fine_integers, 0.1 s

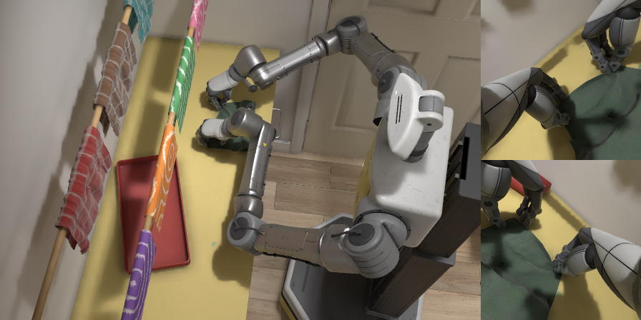R 626 -304 778, -2 5 -100, 92 39 0, 0, tips 17 44 136, 26 54 136, 7 55 136, -11 52 131. L 604 -165 784, 2 -5 -100, -100 4 -2, 35, tips 14 -25 134, 25 -76 135, 6 -76 135, -11 -77 132. Base. Camera 265 745 2441, 13 -46 -88, -96 -27 0
62647,-30397,77754,-17096,-25865,-494,0,1724,4354,13564,2567,5376,13562,710,5465,13640,-1091,5165,13141,60357,-16490,78395,21671,-22477,817,3487,1437,-2503,13410,2520,-7607,13519,647,-7613,13543,-1125,-7651,13173,0,0,0

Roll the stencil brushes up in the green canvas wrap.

62583,-30367,77506,-17079,-25840,-487,0,2109,7729,12000,1997,3515,12673,570,4321,13061,-1093,5184,13139,60345,-16480,77785,21673,-22475,811,3480,1400,-2471,13405,2513,-7628,13593,647,-7668,13546,-1122,-7658,13169,0,-2,0
